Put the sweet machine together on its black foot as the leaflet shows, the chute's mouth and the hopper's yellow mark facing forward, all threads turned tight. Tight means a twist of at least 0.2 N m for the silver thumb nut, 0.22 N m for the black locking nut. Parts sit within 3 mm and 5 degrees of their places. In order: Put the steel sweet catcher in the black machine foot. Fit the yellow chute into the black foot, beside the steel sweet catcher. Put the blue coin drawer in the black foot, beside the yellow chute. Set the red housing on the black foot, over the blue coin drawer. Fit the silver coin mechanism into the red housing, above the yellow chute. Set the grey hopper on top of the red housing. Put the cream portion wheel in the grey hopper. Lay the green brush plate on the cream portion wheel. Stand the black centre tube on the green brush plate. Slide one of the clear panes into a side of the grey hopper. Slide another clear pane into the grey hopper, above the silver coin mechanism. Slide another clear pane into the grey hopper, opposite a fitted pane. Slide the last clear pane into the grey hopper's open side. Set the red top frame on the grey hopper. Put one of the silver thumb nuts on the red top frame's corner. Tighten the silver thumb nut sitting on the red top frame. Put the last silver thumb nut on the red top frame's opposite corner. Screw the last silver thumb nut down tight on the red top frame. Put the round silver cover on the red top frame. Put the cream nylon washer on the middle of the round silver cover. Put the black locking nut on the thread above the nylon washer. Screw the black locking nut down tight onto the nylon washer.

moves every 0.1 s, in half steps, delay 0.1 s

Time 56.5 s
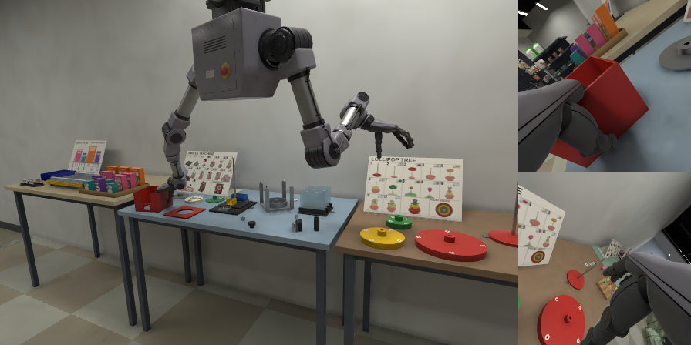C511 R629544550530592475595470501096t515488623i526605624m505606625r484606622l460602603e550536495 L361623669484598507590517459014t515468624i522440626m505438625r488438622l469438610e402521599

Lt500496500i499506500m500505500r500505500l501506500
Lt500496500i499506500m500505500r500505500l501506500
Lt500496500i499506499m500505500r500505500l501506500
Lt500496500i500502499m500505500r500505500
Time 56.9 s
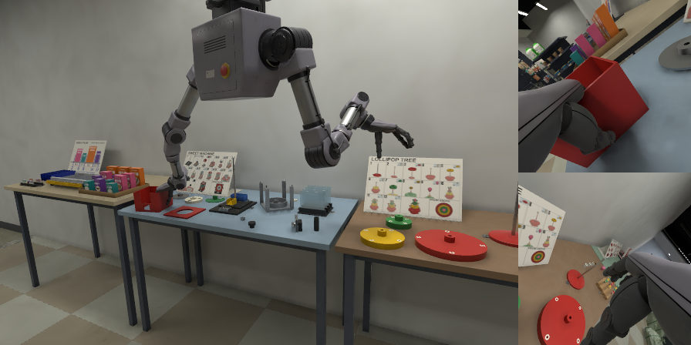C511 R629544550530592475595470501096t515488623i526605624m505606625r484606622l460602603e550536495 L360623669484598507590518459004t515464624i521445626m505444625r488444622l470446610e402521599

Lt500495500m500505500r500505500
L500490500t500493498i499507498m500501499r501506500l501502500
L500474500t502482492i499514495m500503497l501503500
L498464500t504472486i498520492m500506496
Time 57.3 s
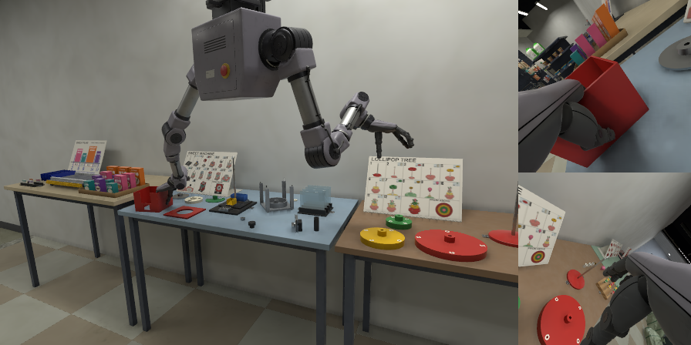C511 R630544550530592475595470501096t515488623i526605624m505606625r484606622l460602603e550536495 L361620669484598507590517459000t515461624i521446626m505447625r489450622l471449610e399519598

L500464500t504471485i498520491m500507496r500505497
L500476502t504470485m500506497r500506497l500503499
L500484500
Lr500504498
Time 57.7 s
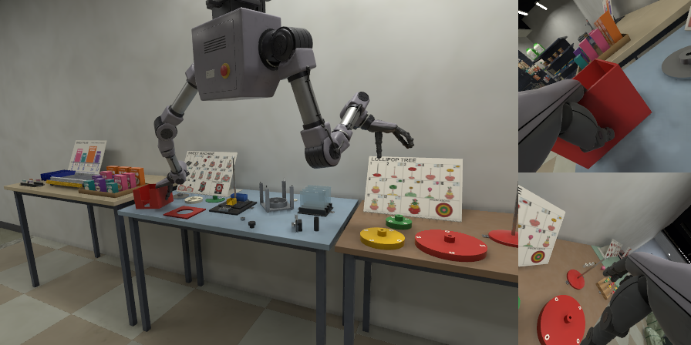C511 R629543550530592475595470501096t515488623i526605624m505606625r484606622l460602603e550536495 L361616669485599507590517459000t515461624i521447626m505448624r489451622l472451610e393515597

L498496502i498519491m500505498r500504498
hold
hold
R500494500e500494500 L500490500e500492498
